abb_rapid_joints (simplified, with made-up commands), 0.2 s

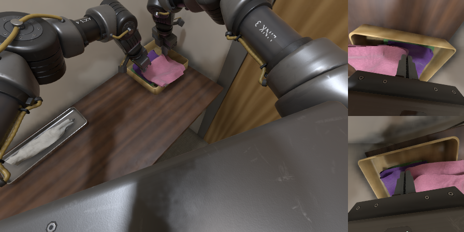R joints 96 3 -137 46 -50 28 -153, 719 -191 75, 15 0 -99, -87 -47 -13, 2. L joints 90 -12 -111 49 -60 5 92, 651 -64 74, 23 -15 -96, 87 47 14, 3. Torso joints 730. Base. Camera 110 -22 606, 43 -16 -89, -34 -94 0
T_ROB_R: MoveAbsJ [95.8,3.1,-136.9,46.1,-50.5,28.0,-153.3], v10, fine, tool0;
T_ROB_R: g_MoveTo 1.9;
T_ROB_L: MoveAbsJ [89.9,-11.9,-111.2,48.7,-59.5,5.4,92.0], v10, fine, tool0;
T_ROB_L: g_MoveTo 2.7;
Set_torso [729.9];
Set_base [0.0,0.0,0.0];

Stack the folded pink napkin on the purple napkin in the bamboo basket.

T_ROB_R: MoveAbsJ [94.2,3.3,-135.7,44.1,-46.8,25.9,-152.9], v100, fine, tool0;
T_ROB_R: g_MoveTo 3.1;
T_ROB_L: MoveAbsJ [89.2,-12.7,-113.3,46.3,-58.1,3.4,90.4], v100, fine, tool0;
T_ROB_L: g_MoveTo 3.7;
